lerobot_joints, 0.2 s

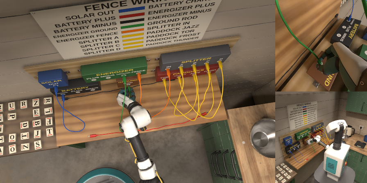R joints 16 33 102 41 -61 -92, 582 -396 103, 75 -43 -50, 33 90 -28, 2, tips 15 35 124, 16 59 126, 7 45 63, -10 43 56, -22 42 51. Torso joints 428. Base. Camera 244 -340 1293, 26 -8 -96, -29 -96 0
{"j1.pos": 15.8, "j2.pos": 32.6, "j3.pos": 102.2, "j4.pos": 41.2, "j5.pos": -60.5, "j6.pos": -91.8, "grip.pos": 2, "thumb_x.pos": 14.6, "thumb_y.pos": 34.7, "thumb_z.pos": 123.9, "index_x.pos": 16.2, "index_y.pos": 58.7, "index_z.pos": 125.8, "middle_x.pos": 6.9, "middle_y.pos": 44.7, "middle_z.pos": 62.7, "ring_x.pos": -9.9, "ring_y.pos": 43.1, "ring_z.pos": 56.0, "little_x.pos": -21.8, "little_y.pos": 41.7, "little_z.pos": 50.9, "t1.pos": 428.5, "forward.pos": 0.0, "left.pos": 0.0, "turn_left.pos": 0.0}

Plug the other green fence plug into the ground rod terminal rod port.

{"j1.pos": 16.7, "j2.pos": 32.0, "j3.pos": 101.1, "j4.pos": 41.1, "j5.pos": -60.7, "j6.pos": -92.6, "grip.pos": 0, "thumb_x.pos": 14.7, "thumb_y.pos": 44.0, "thumb_z.pos": 121.1, "index_x.pos": 17.5, "index_y.pos": 47.4, "index_z.pos": 122.4, "middle_x.pos": 6.9, "middle_y.pos": 44.8, "middle_z.pos": 62.7, "ring_x.pos": -10.0, "ring_y.pos": 43.4, "ring_z.pos": 55.9, "little_x.pos": -21.1, "little_y.pos": 41.0, "little_z.pos": 51.4, "t1.pos": 428.5, "forward.pos": 0.0, "left.pos": 0.0, "turn_left.pos": 0.0}
